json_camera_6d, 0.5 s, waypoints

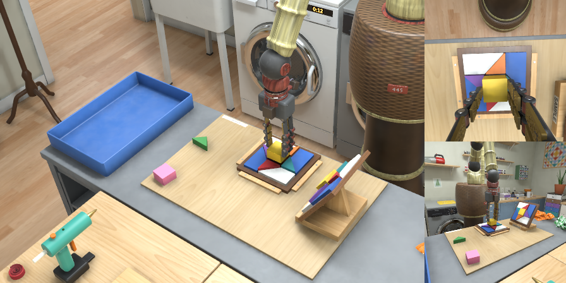R 192 8 1676, 10 76 65, 77 35 -53, 49. Camera 1194, -10 -76 -64
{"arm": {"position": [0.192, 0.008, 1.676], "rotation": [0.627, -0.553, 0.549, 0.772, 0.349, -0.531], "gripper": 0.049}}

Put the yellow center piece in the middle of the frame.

{"arm": {"position": [0.193, 0.014, 1.681], "rotation": [0.637, -0.550, 0.541, 0.764, 0.356, -0.538], "gripper": 0.043}}
